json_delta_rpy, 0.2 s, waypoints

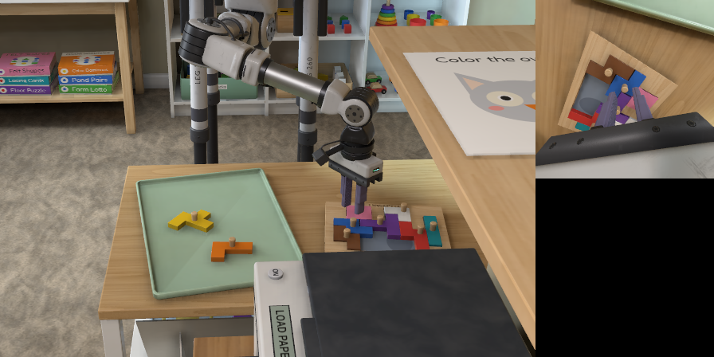R 737 241 77, 1 1 -100, -75 -66 -1, 28. Base. Camera 2071 99 903, -87 -2 -50, -3 100 1

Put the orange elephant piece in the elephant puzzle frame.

{"arm": {"position": {"x": 21.3, "y": -68.9, "z": 17.8}, "rotation": {"roll": -0.1, "pitch": 0.1, "yaw": 0.6}}, "base": {"forward": -0.6, "left": 0.2, "turn_left": 0.0}}
